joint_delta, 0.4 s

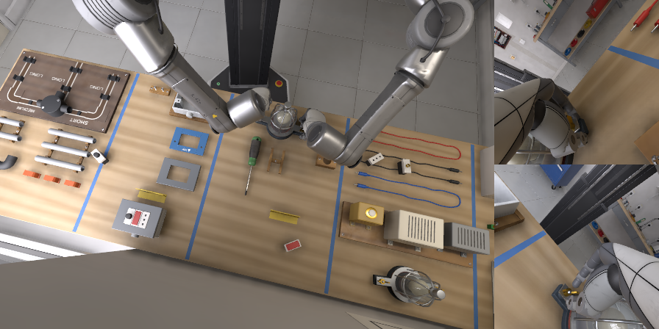R joints 91 23 -132 85 -17 44 25, 465 14 901, 8 24 -97, -99 15 -5, 7, tips 16 34 134, 17 67 135, 7 47 80, -11 43 71. L joints 67 37 -97 64 -66 87 10, 517 166 866, -8 -23 -97, 95 -32 0, 11, tips 15 -31 133, 17 -69 135, 7 -49 68, -11 -46 60. Torso joints 852. Base. Camera 865 -52 1675, -27 2 -96, 2 100 2

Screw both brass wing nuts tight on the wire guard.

R450537533508521457576496t500503500i500495500m499500500r500500500 L498499499496499499497489t505459480i508541478m500500501r500501501 T502 B500500500
